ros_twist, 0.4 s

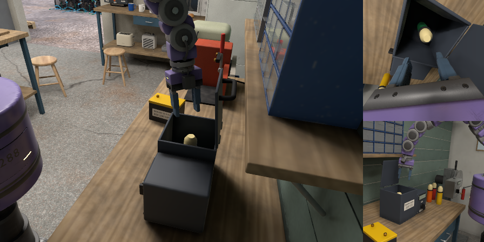R 563 261 1163, 17 -7 -98, 81 57 10, 56. Camera 673 -388 1540, -16 83 -54, 97 23 6

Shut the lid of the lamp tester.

twist: {linear: {x: 0.058, y: 0.021, z: 0.252}, angular: {x: 0.26, y: -0.20, z: -0.68}}
gripper: {position: 0.056}
